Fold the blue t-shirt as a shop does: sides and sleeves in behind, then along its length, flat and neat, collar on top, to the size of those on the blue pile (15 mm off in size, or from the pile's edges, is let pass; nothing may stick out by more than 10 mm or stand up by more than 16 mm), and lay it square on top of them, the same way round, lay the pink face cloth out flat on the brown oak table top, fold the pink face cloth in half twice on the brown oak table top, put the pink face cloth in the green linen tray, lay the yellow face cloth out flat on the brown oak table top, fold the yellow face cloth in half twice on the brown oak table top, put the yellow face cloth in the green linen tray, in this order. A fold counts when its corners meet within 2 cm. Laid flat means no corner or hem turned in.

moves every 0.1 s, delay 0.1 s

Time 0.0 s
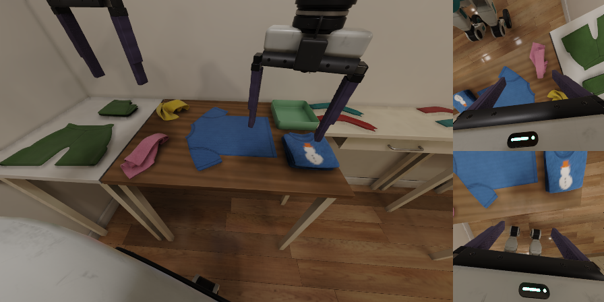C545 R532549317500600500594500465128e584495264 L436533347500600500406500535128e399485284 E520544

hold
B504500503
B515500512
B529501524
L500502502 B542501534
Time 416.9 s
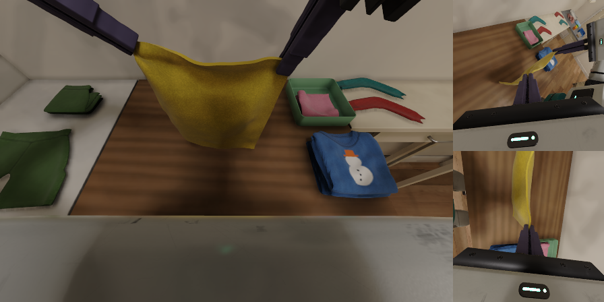C559 R525534312488593534509467594003e604497283 L468526312572568515566442452003e372522262 E500558

R506491494499498492500e492483494 L503507495502503500500
R505492494498498493500e492485494 L503506496502503500500
R505494495498498493500e493487495 L503505496502502500500
R503496497 L501503498
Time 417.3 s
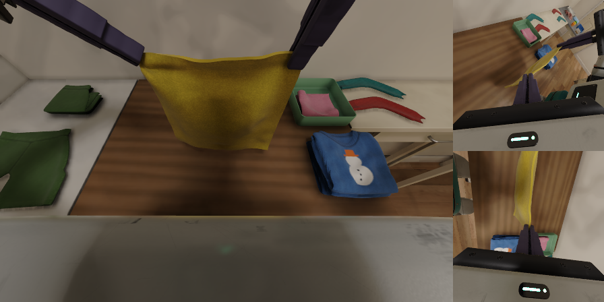C559 R528530309498595531502469595003e600490281 L470529310572568514564443448003e371523261 E500558

L500501499
hold
hold
hold
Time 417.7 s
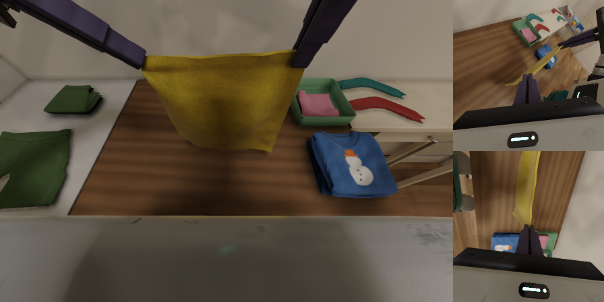C559 R528529309500595531501469595003e599488281 L470529309572568515563443447003e371524260 E500558

hold
hold
hold
hold
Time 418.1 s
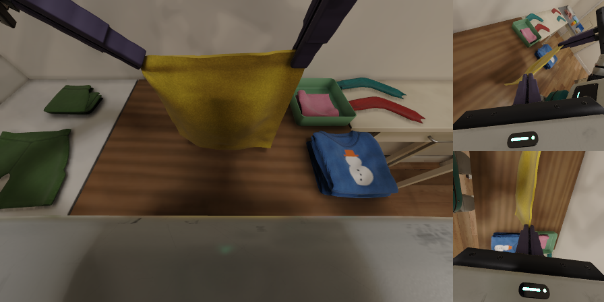C559 R528529309500595531501469595003e599488281 L470529309572568515563443447003e371524261 E500558

hold
hold
hold
hold
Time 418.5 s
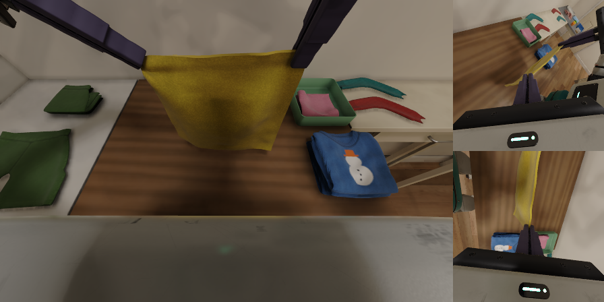C559 R528529309500595531501469595003e599488281 L470529309572568515563443447003e371524261 E500558

hold
hold
hold
hold
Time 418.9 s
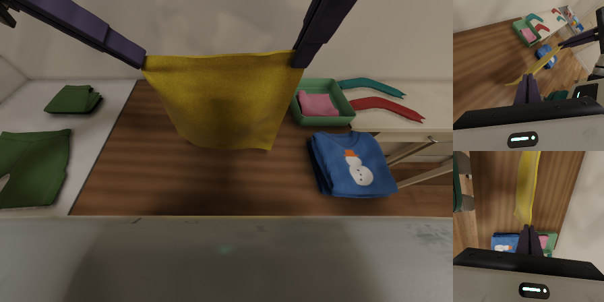C559 R528529309500595531501469595003e599488281 L470529309572568515563443447003e371524261 E500558

hold
hold
hold
hold
hold
